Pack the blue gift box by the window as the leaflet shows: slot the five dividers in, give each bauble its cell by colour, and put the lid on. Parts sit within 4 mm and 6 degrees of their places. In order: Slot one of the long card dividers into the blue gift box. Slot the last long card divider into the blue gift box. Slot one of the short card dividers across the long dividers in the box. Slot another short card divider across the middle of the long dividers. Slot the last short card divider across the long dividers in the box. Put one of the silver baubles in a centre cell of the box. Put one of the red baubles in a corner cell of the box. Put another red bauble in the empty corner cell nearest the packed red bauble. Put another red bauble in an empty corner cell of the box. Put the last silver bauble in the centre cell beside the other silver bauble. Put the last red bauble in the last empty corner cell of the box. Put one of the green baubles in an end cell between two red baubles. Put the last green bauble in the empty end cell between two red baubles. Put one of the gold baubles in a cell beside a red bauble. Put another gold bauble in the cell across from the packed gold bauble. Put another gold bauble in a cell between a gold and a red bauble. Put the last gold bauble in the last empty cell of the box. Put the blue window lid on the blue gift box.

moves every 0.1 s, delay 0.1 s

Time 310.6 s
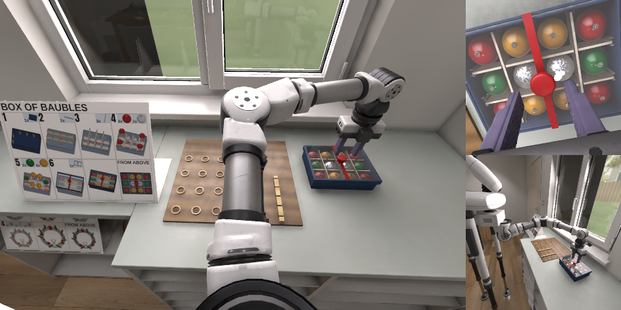C545 R589614366500600501600500496045e504558334 E516545

R500458482
R499466478
R499476478
R500485483
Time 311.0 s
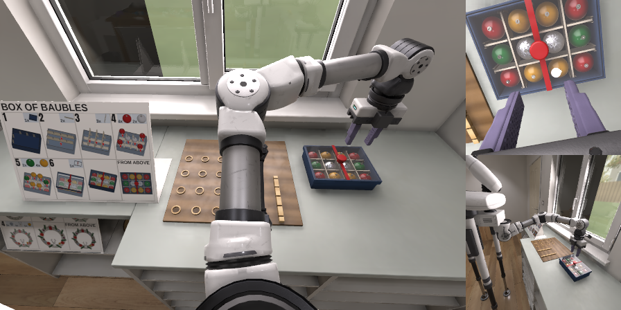C545 R589600359500600501600500496045e503551332 E516545

R500492489
R500497494
hold
hold
